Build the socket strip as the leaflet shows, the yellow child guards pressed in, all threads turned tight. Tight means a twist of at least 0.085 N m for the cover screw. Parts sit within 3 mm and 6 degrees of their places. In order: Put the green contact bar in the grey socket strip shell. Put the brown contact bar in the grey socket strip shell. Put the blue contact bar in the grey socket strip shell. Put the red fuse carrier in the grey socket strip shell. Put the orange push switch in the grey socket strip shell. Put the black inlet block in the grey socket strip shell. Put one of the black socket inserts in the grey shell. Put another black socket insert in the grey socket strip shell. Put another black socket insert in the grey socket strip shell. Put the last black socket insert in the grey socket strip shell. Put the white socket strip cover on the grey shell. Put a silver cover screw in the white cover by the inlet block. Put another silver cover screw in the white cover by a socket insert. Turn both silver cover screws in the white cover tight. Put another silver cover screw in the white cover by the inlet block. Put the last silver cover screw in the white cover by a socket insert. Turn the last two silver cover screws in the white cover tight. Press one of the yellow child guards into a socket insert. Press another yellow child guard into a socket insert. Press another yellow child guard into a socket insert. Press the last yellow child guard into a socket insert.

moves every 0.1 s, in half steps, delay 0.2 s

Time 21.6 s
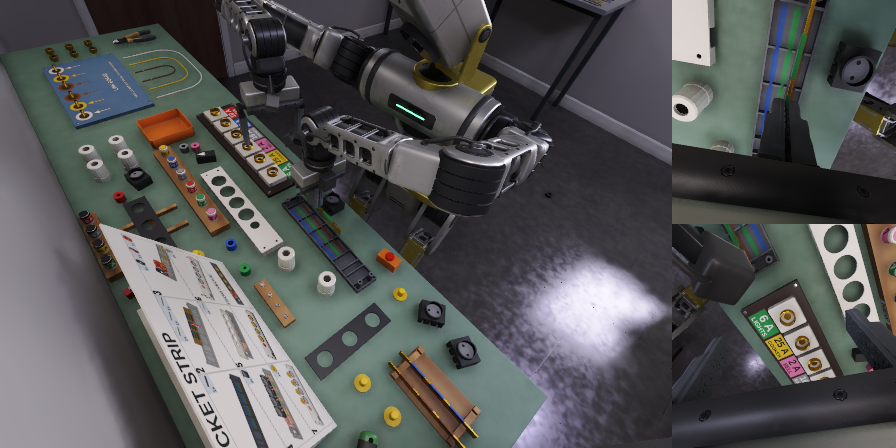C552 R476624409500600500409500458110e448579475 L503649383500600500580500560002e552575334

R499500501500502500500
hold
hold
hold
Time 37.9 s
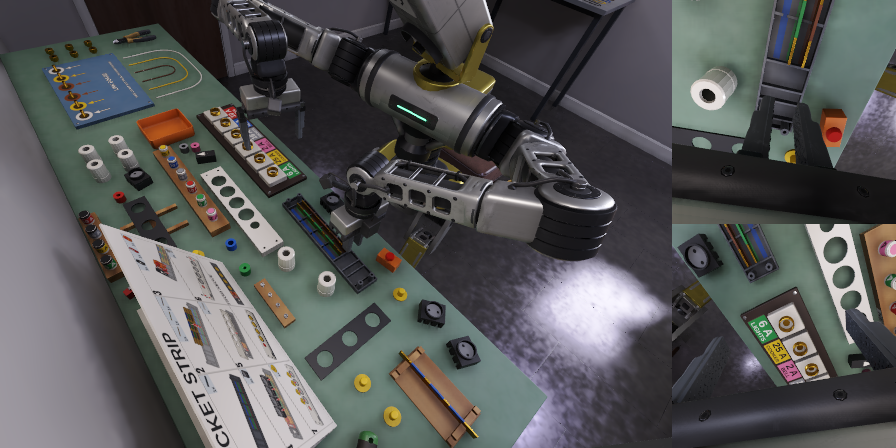C552 R476624407500600500410500457110e447579473 L525652352499600500579501561020e588576315

L560500395499498499500
L560500395
L558500393
L558500393
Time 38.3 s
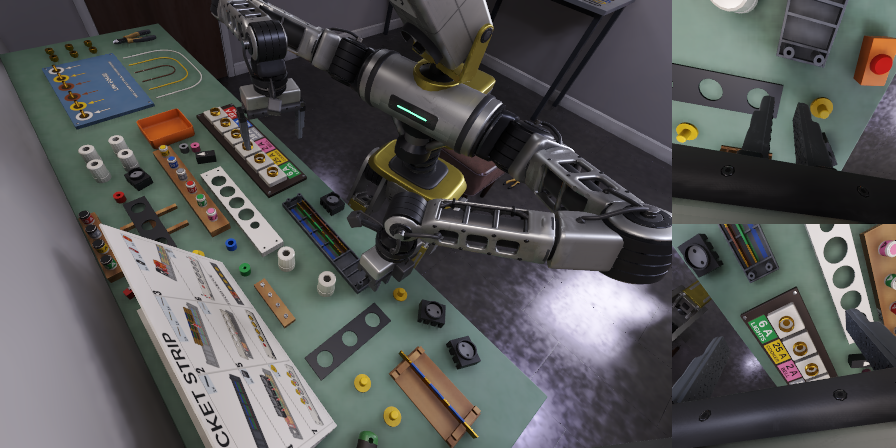C552 R476624407500600500410500457110e447579473 L538652329499600500579500562020e609580313

L560500395e561512511
L559502396
L555506403500498500500
L549514415
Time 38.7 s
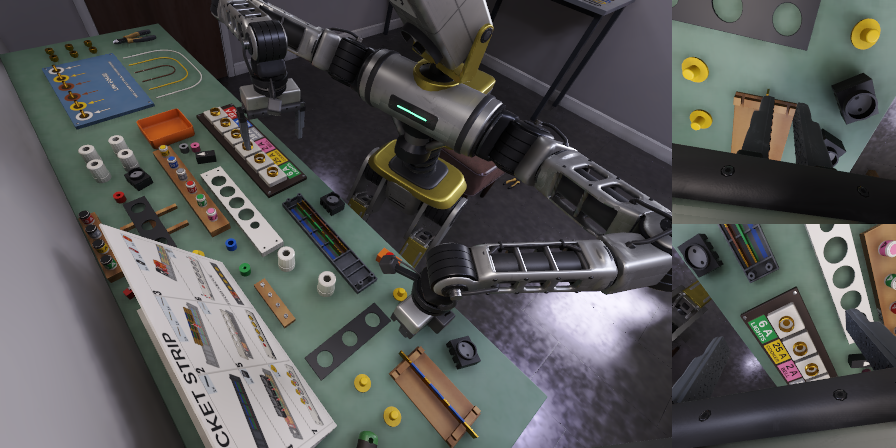C552 R476624407500600500410500457110e447579473 L551652306500600500579500562020e623584315

L537528434
L525538452499500499500
L513542474
L505536491
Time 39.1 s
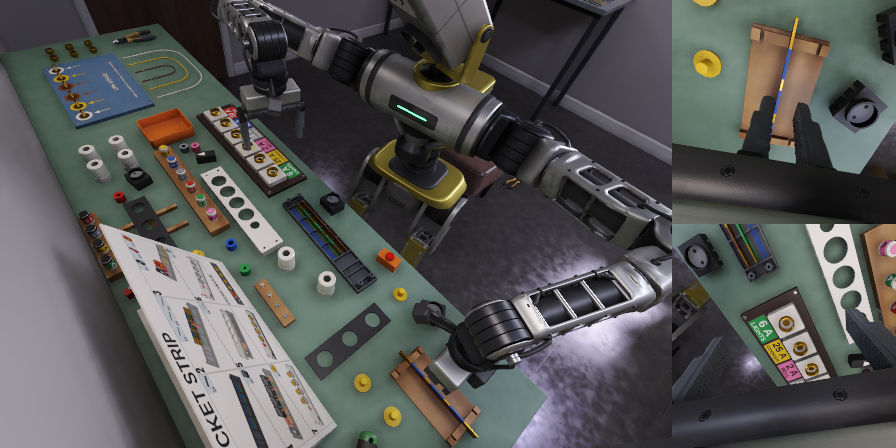C552 R476624407500600500410500457110e447579473 L561656289500600501578500563020e627589315

L500522500
hold
hold
hold
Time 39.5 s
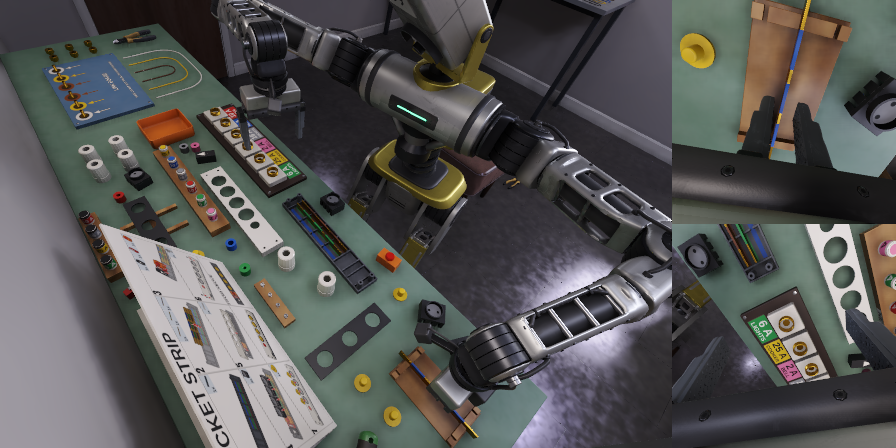C552 R476624407500600500410500457110e447579473 L562663287500600500578500563020e626590315

hold
L500512500
L500524500e496498499
L500528500e490502496
L500524500
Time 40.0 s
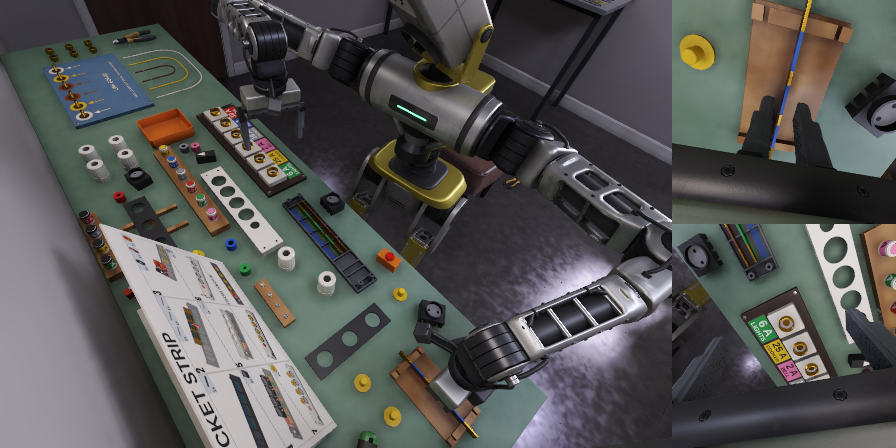C552 R476624407500600500410500457110e447579473 L562664287500600500578500563020e626590315

L500516500
hold
hold
L500498500500500500480
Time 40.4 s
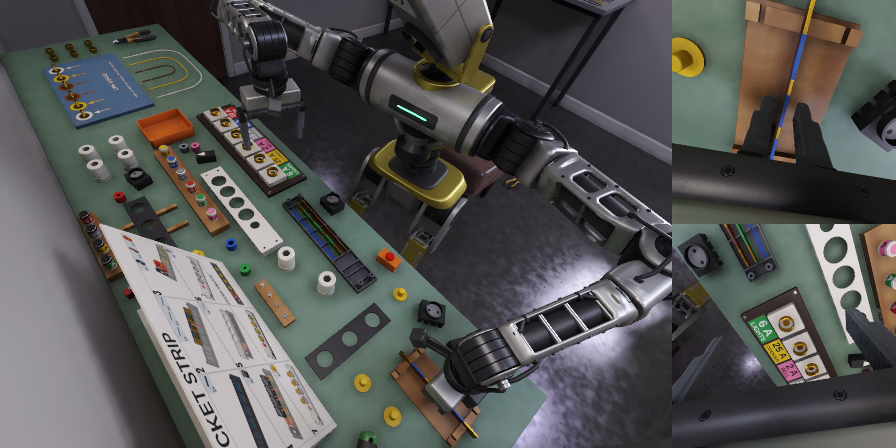C552 R476624407500600500410500457110e447579473 L562669287500600500578500563020e625591314

hold
hold
hold
hold
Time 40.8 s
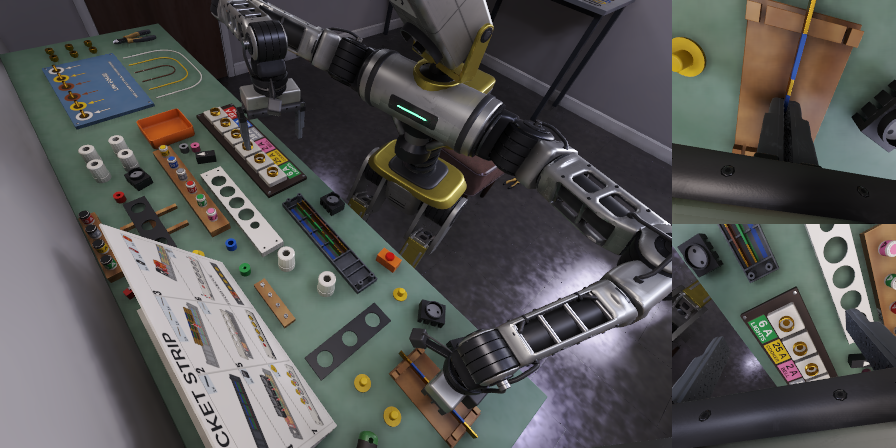C552 R476624407500600500410500457110e447579473 L562668287500600500578500563002e625591314

hold
R484504491499508499460 L500478500
R467510477496520496460 L499454501
R443516461491532495460 L495430506
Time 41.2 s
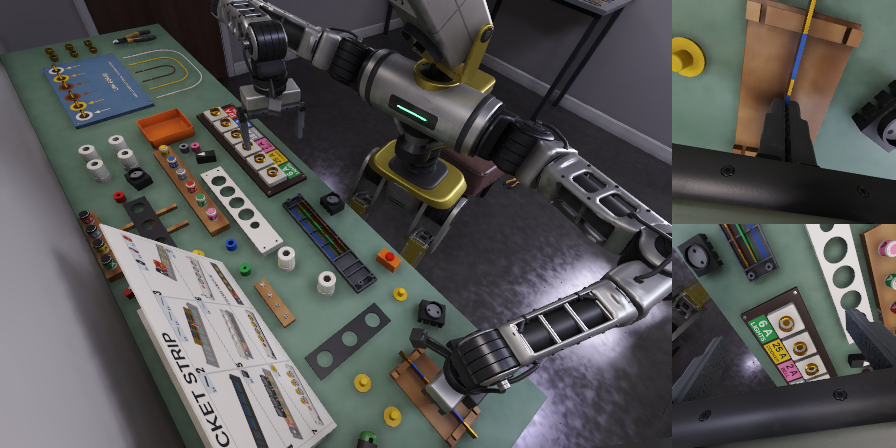C552 R474624406500600500409500459092e447579473 L562667287500600500578500563002e625591315

R427522449487542493463 L489418517
R413526441484548493500 L469430548e490472502
R407528435484550493500 L449456575e473472497
R404530433483550495500 L435478593e460474493
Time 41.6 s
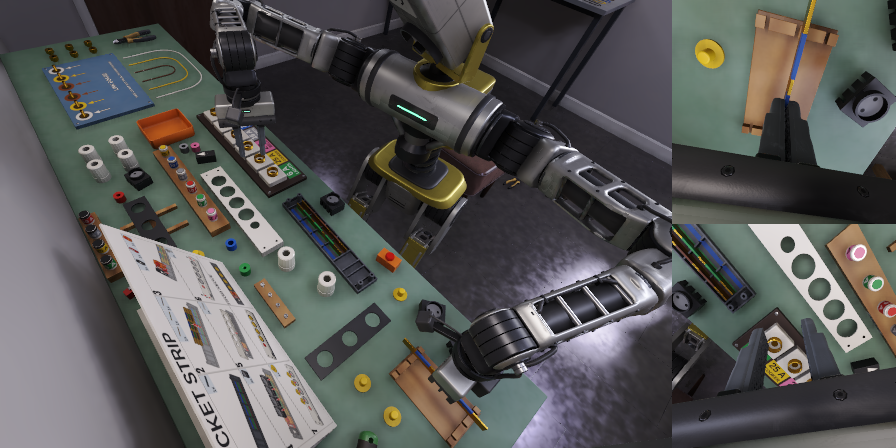C552 R460628396504599491401503487033e446583472 L559652292500600500578500563002e626586316

R404532430481550496500 L431492600500502500500e450474492
R405532428480546501500 L430498604
R407534427480544501500e494506459 L430500604
R411534423482540502500 L432502603
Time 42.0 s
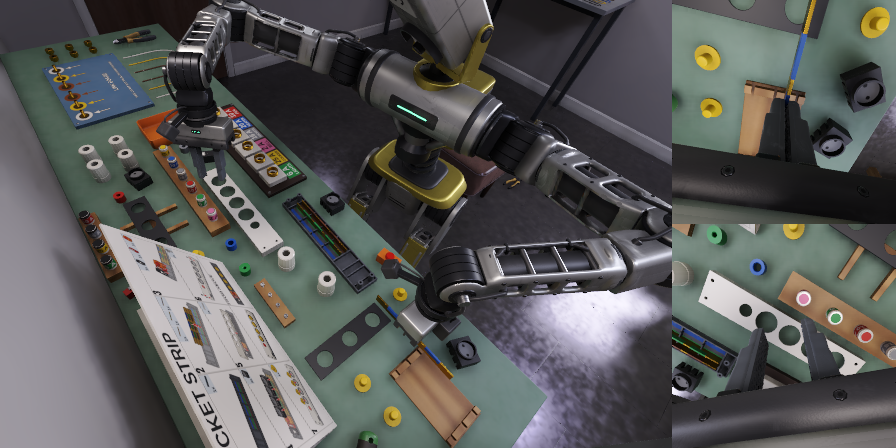C552 R439635382501597477403506522033e445586466 L544648313500600499579500562002e615581314

R415534418480534504500 L430500602
R423534409479528505500 L430500602501502501500e404478509
R430534405480522506500 L432500603e400478516
R440532400480516506500 L432500603e396484524
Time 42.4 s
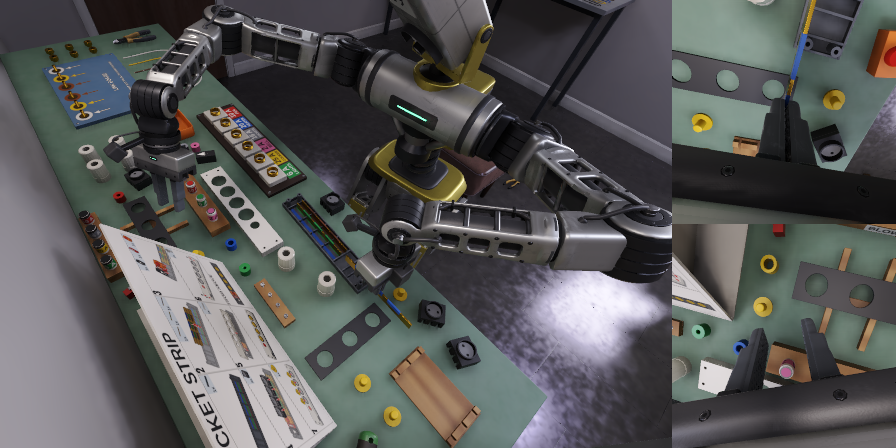C552 R421643365493593465411510545033e444589454 L529649335500600499579500561002e596577314

R448530400480512506500 L432500603e394492532
R460528411483510506500 L430500602e395492542
R472530427486506506500 L431502600e400496549
R487538447490502505500 L437506594501502501500e408502551
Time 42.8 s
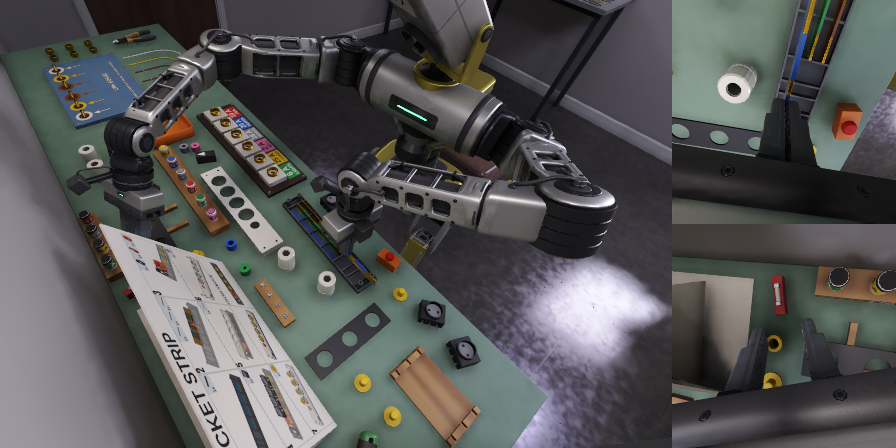C552 R410650345485588455416513553033e446595436 L514649358500600500579500561002e573574321

R496548463494502503500 L445512583e421508550
R501546482 L456522562e439512542
R501536493 L469532545e454520531
R501520499 L482544525e470524518
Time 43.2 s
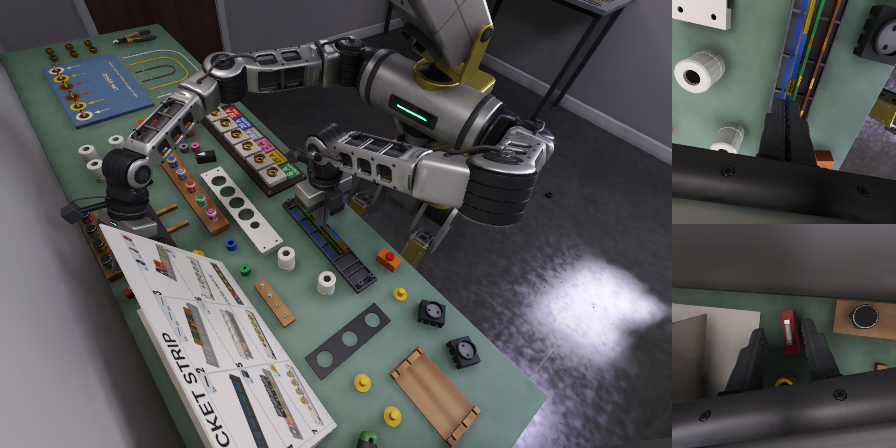C552 R408659337483586452417513554033e449601427 L502651375500600500580500561002e556575332

L493552510
L499550501
L500538500
L500522500
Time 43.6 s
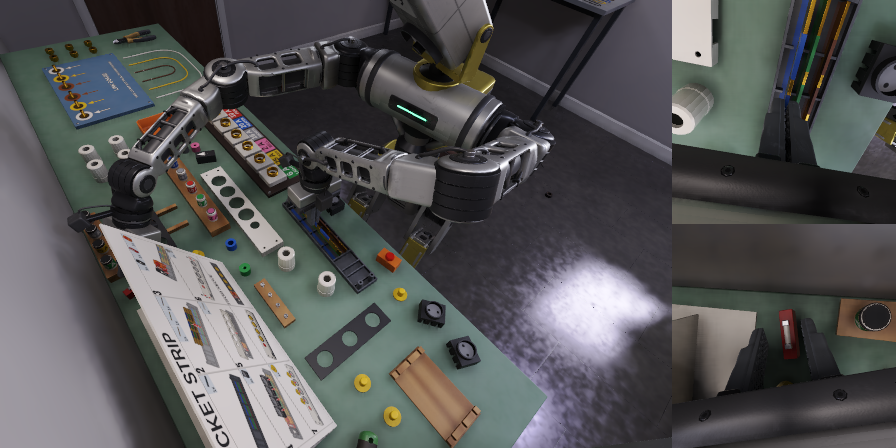C552 R408662337482586451417513554033e449602427 L500662379500600500579500561002e550581334

L500506500
hold
hold
hold
hold
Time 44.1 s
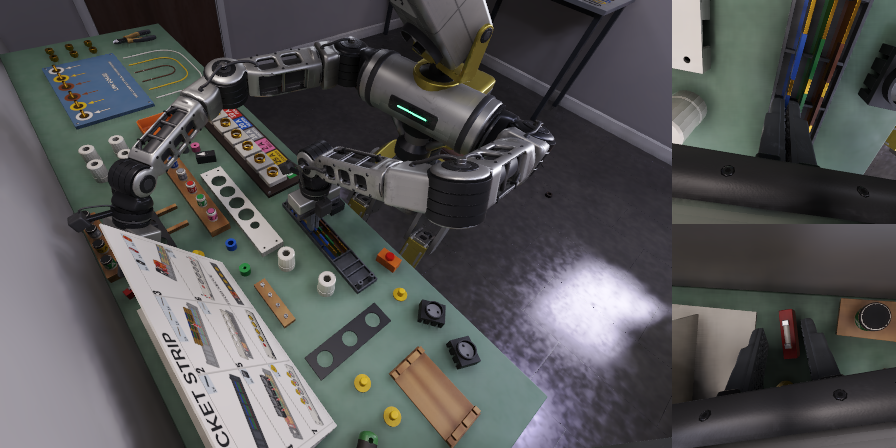C552 R408662337482586451417513554033e449602427 L500664379500600500580500561002e550582334

L501502499
L503504500
L501508501
L501510501
L500512500
L500512500
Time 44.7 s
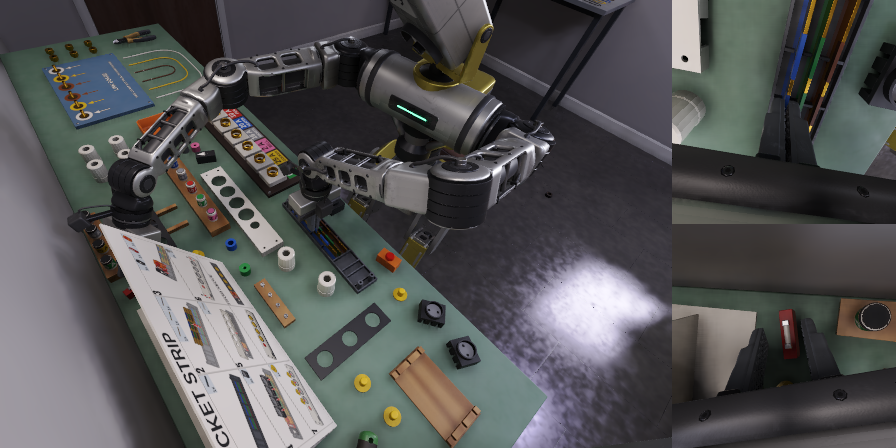C552 R408662337482586451417513554033e449602427 L500666379500600500580500561002e550583334

L500510500
L500506500
hold
hold
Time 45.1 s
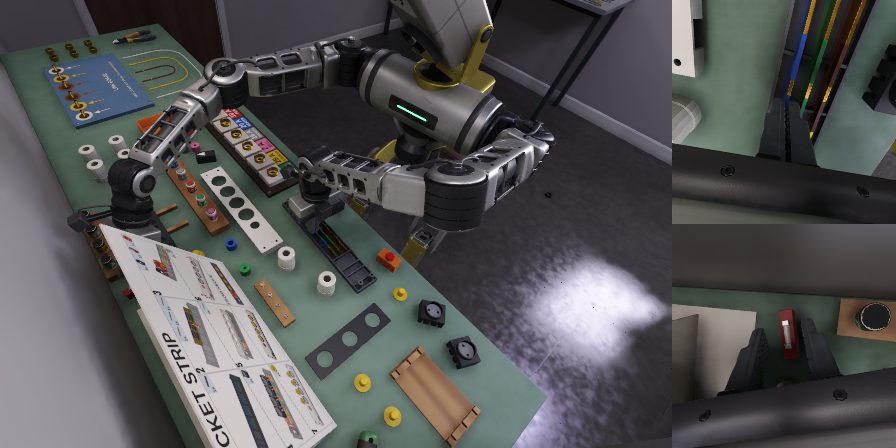C552 R408662337482586451417513554033e449602427 L500668379500600500580500561002e549584334

R501514499 L500500500
R503528497500502500500
R503532497
R501528499
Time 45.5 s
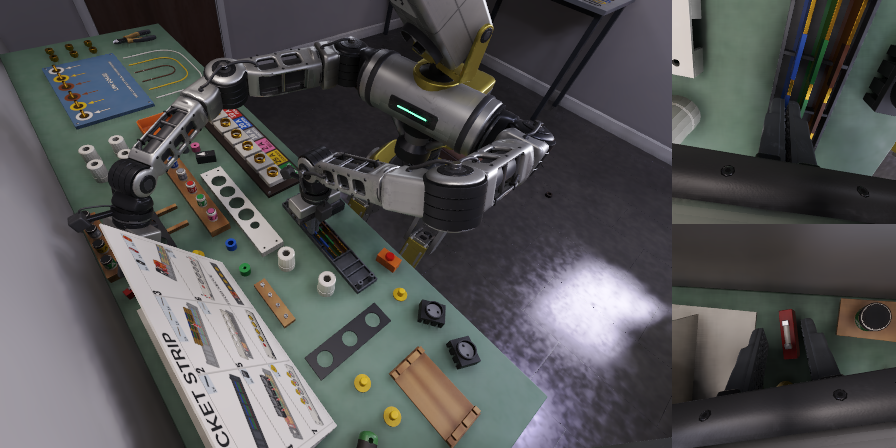C552 R408664336482586451417513554033e449604427 L500668379500600500580500561002e549584334

L499500499
R500506500 L497500497
L497500497
hold
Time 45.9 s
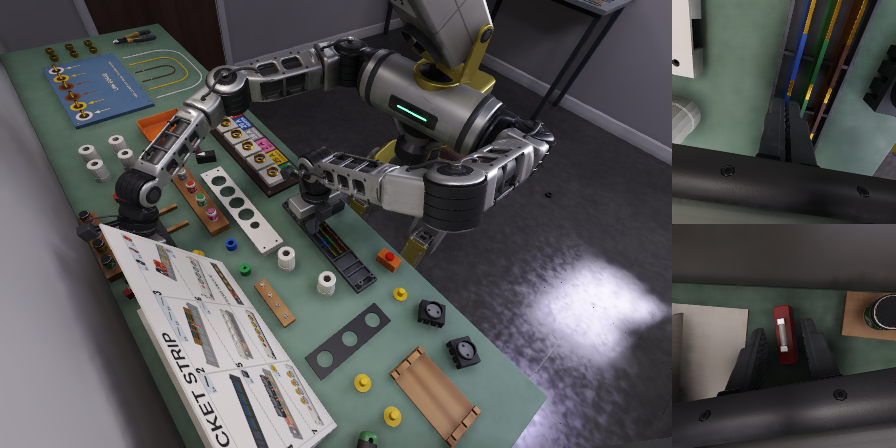C552 R408668336482586452417513554033e450606426 L500668379500600500580500561002e549585334

hold
R500500500500500500476 L499500499499500501511
hold
hold
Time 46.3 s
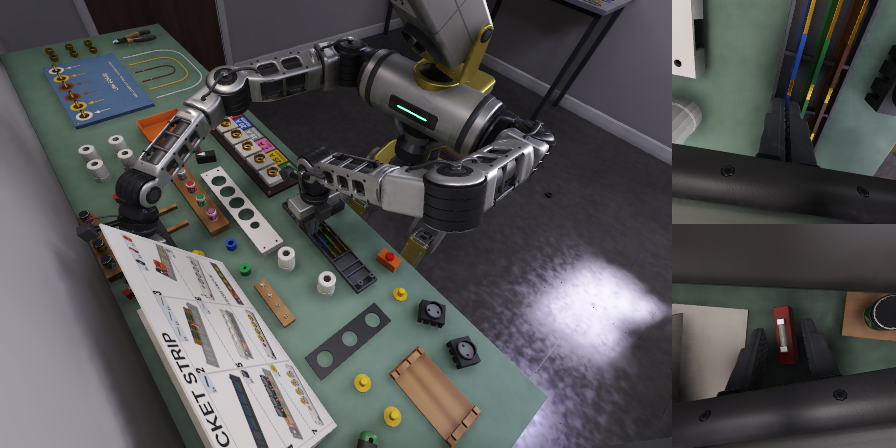C552 R408668336482586452417513554027e450606426 L500668379500600500579500561003e549585334

hold
hold
hold
R500480500 L500478500
R499458501 L503454503
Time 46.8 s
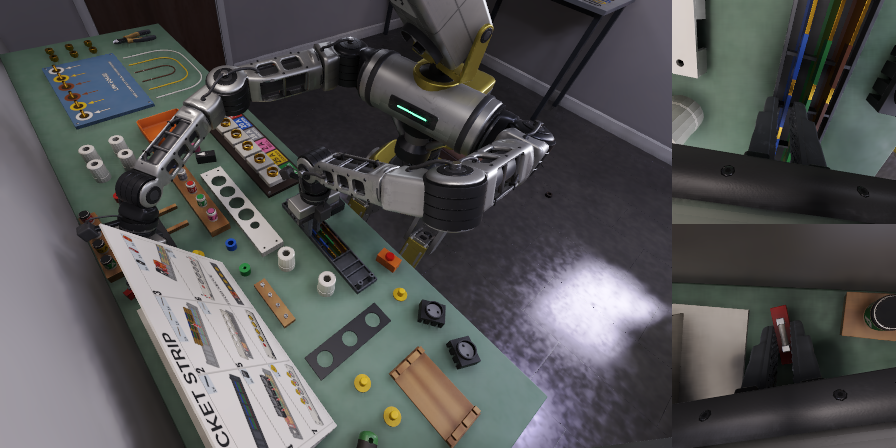C552 R408668336482586452417513554014e450606426 L500668378499600500580501561013e549584334

R496428510 L519434509e518456498
R495416523 L540428521e525448496
R503416547500492500500 L571444538e530450495
R518428569499486499500e475456589 L597468552e527462495
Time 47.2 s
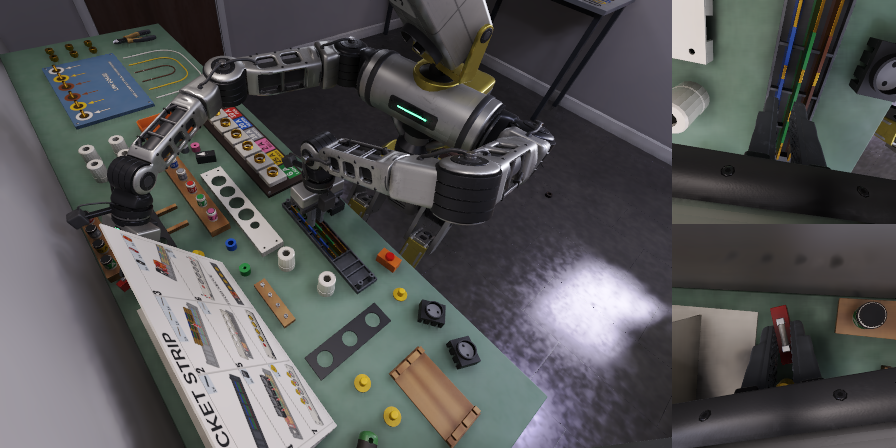C552 R407655338482586452417513554014e448599430 L504656381499600500580501561013e553576334

R537444586499480499500e477464610 L602486554e520468499
R557460591501478499500 L595494550501500499500e512472505
R582476576501482499500 L572498537
R602488554501488499500 L546500524
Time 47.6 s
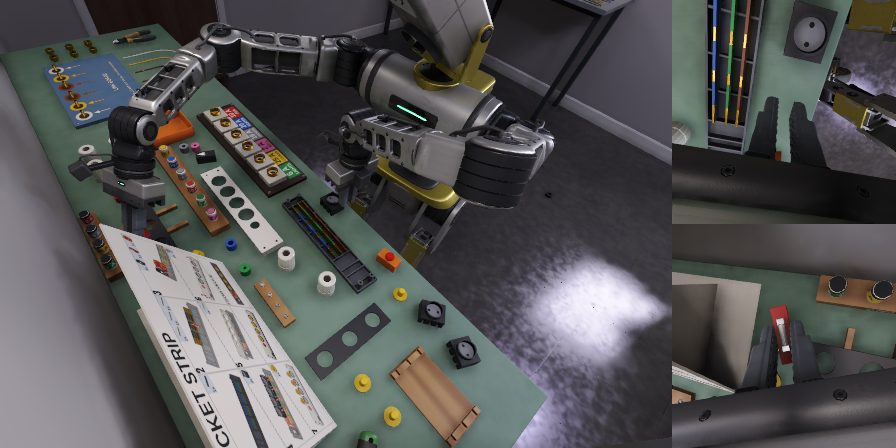C552 R415642355488585449411513543014e443591452 L524651391499600499580501560013e558568334

R617498530 L522502512
R621504511501500499500 L507500504
R622510498500504500500
R620512489500508500500e500484473
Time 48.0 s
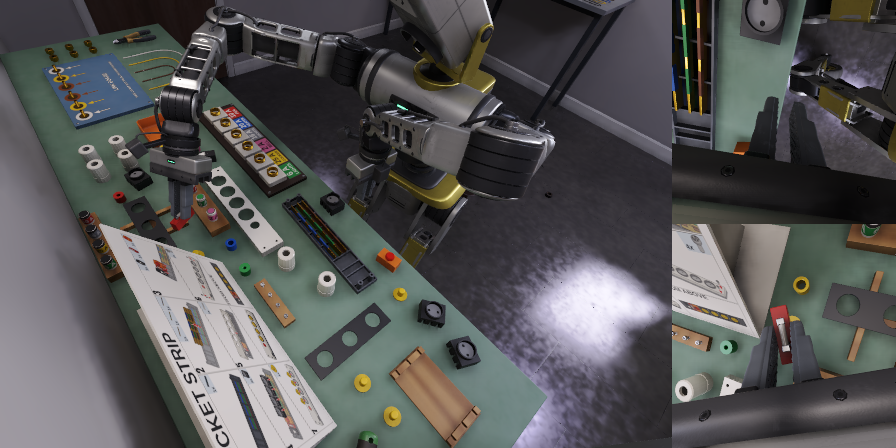C552 R438641363491586449409513539014e444590463 L531651395499600500580500561013e558567334

R618516482501510499500e501482449
R615520476500512497500e503486432
R605524472499514499500
R591526473500514500500
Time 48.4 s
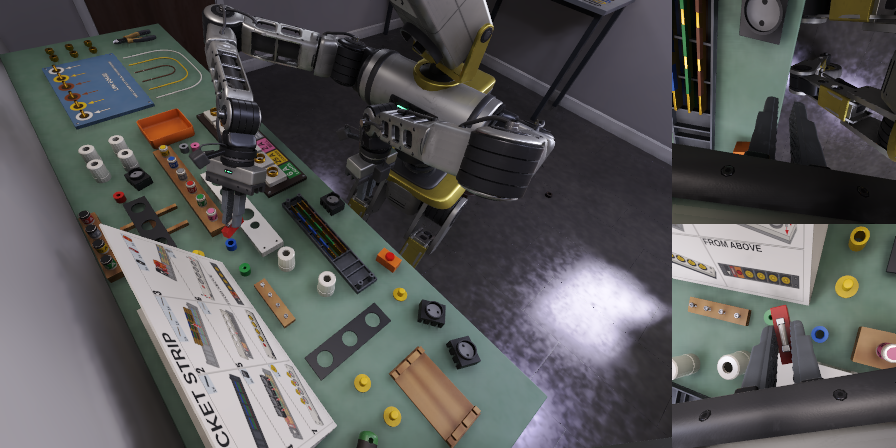C552 R464644359487586450412513546014e444587454 L531651395500600500580500560013e558567334

R567524478499512499500
R546522486500508497500
R529522492
R520524494500504500500
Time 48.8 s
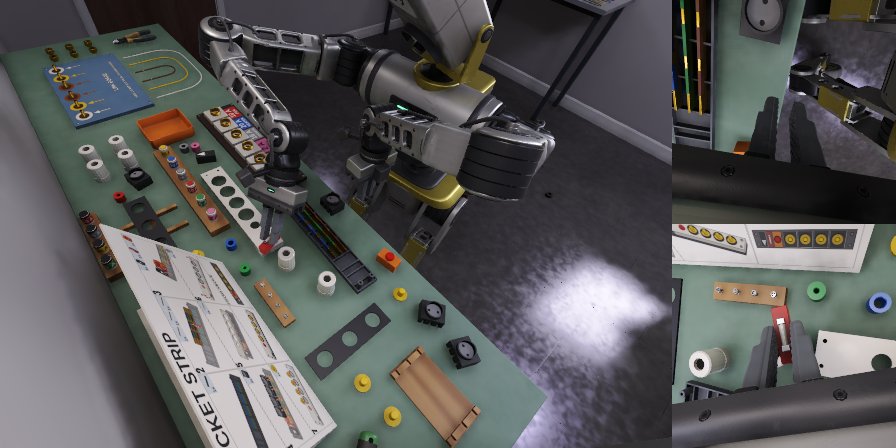C552 R479649355483586451416514553014e446588439 L531651395500600500580500560013e558567334

R514526494
R511528497
R506530500e504512487
R500530500e503510491
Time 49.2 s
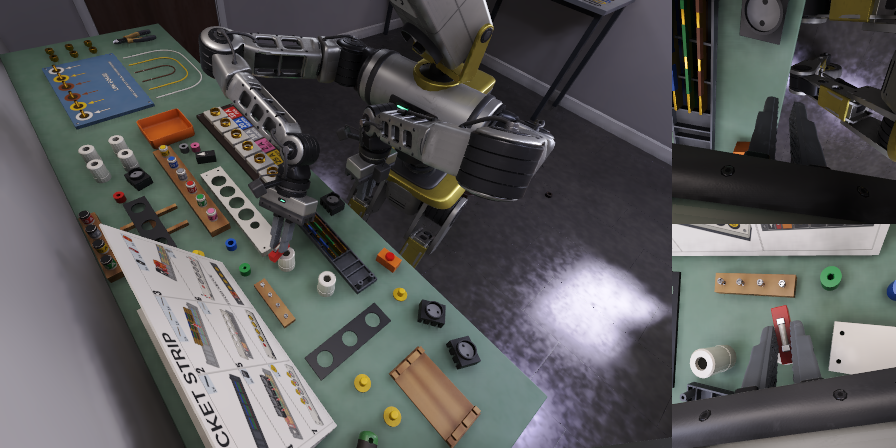C552 R483655354482586451417514554014e447591434 L531651395500600500580500560013e558567334

R500540503 L500502500
R499552501
R497564503
R497562506
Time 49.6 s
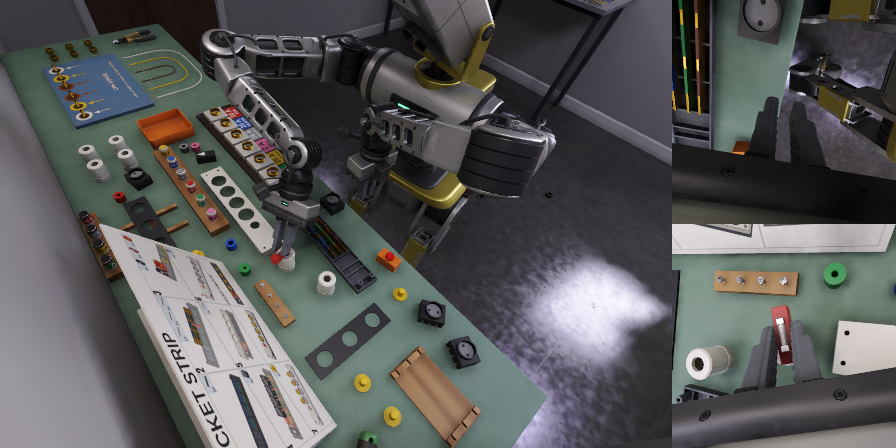C552 R483657353481584449417514554015e447592433 L531651395500600500580500561013e557567334

R499570507
R497578506
R496506496501500499500
hold
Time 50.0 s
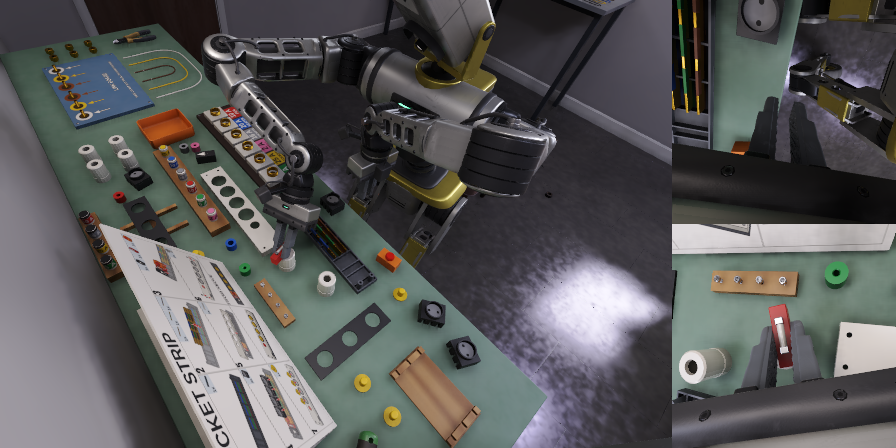C552 R483658353479582447417513554014e447594433 L531651395499600500580501561013e557567334

R496506493
hold
R500506500500500500500
hold
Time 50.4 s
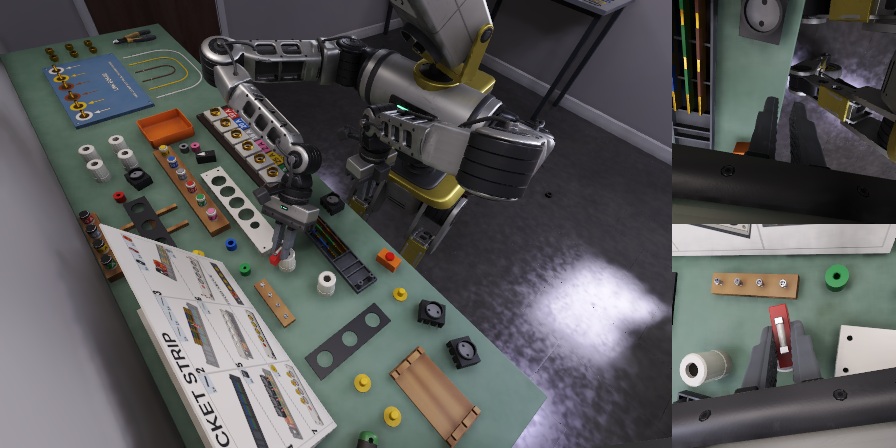C552 R482658352480583447417514553014e447594433 L531651395500600500580500560013e558567334

R500502500
hold
R499500501 L501500496
L508490486500502500500
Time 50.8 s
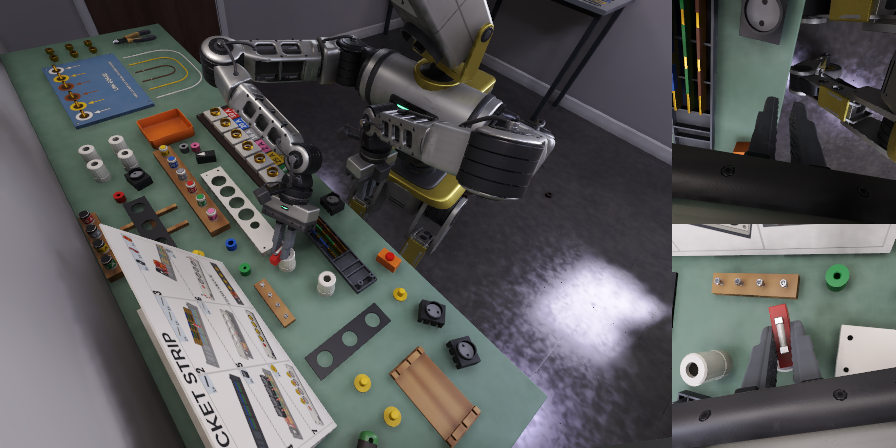C552 R482658352480583447417514554014e447594433 L531651395500600500580500561013e558567334

R500496500 L517480472500504500500
R504482498 L528466455500506500500
R513466495502500504500e507470487 L535454442500508500500
R536464487503500508500 L544446432500510500500
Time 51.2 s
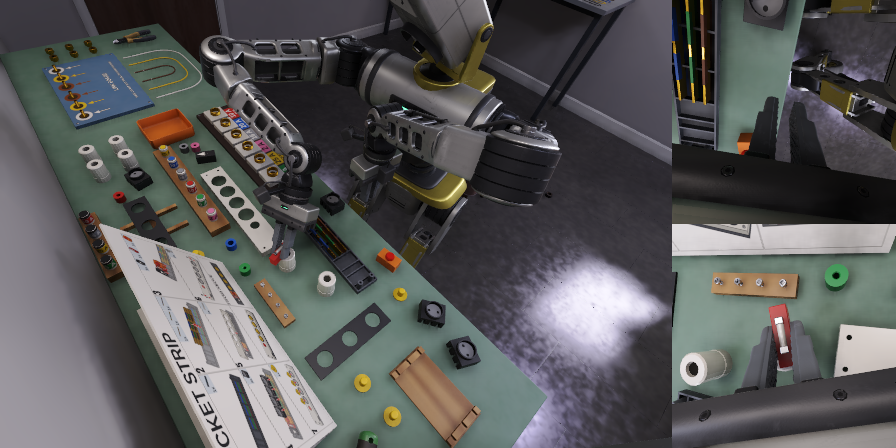C552 R483657352480583447417514554014e447593434 L534647389500600500581500558013e565566329

R556474481505500513500 L550442426500508500500
R554494480505500513500 L552442423e626498467
R541510486505500510500 L550442426500496497500
R525520493503500506500 L546448436500492497500
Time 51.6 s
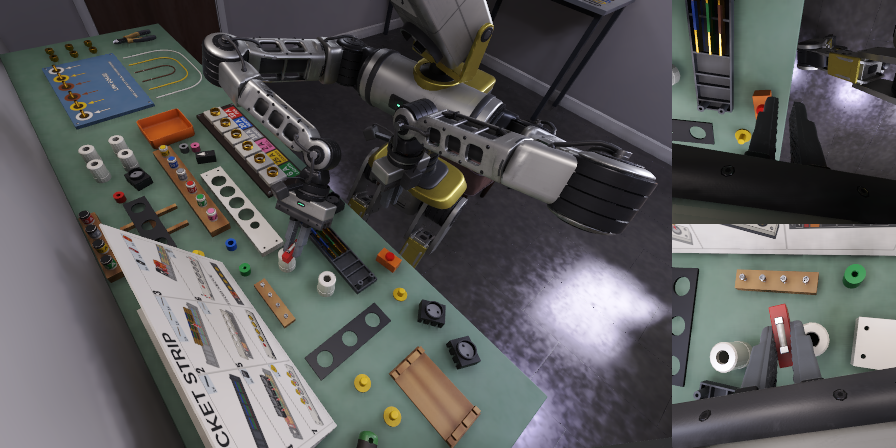C552 R492651349474582450416506554014e453588422 L544634373499600501584501554013e591565320

R514522497500500503500 L539456446499490499500
R508524497 L528468461499490499500
R504526498501500501500 L518480475
R503526500 L508492488
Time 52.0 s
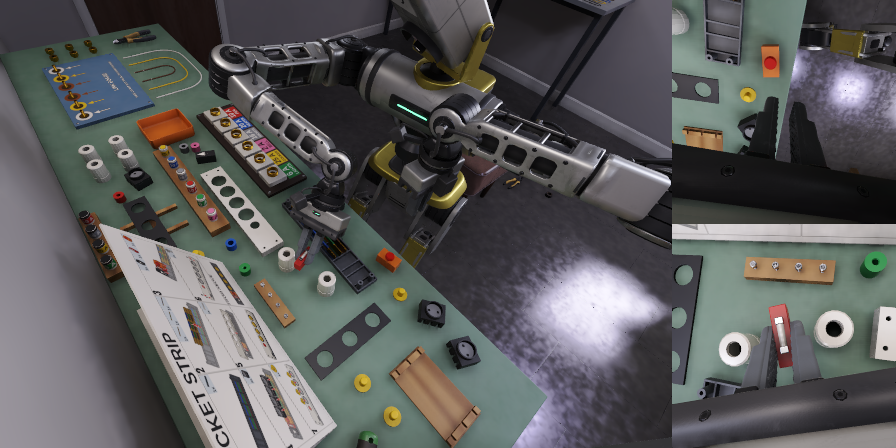C552 R496656348471582451416503554014e456591416 L553625362500600501580500559013e610567318

R500526500
R500526500
R500526500e500508497
R500526500 L500500500500498500500
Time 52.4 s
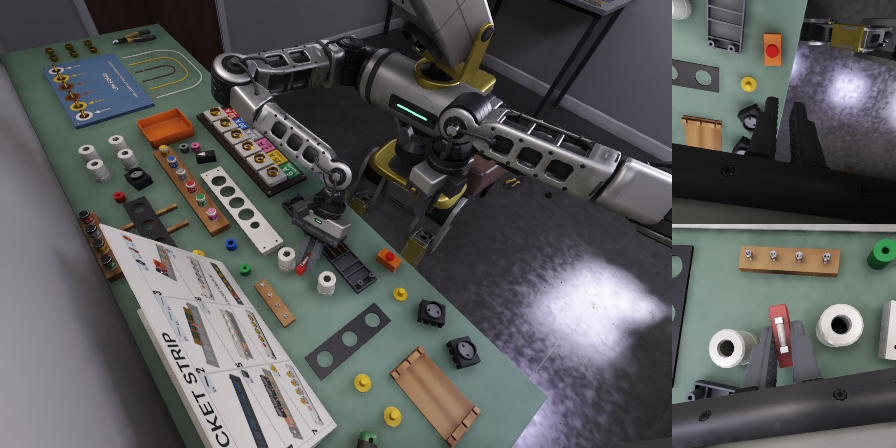C552 R496661348471582451416502554014e456594414 L554624360500600500580500560013e612568318

R500524500
R500526500
R500524500
R500524500
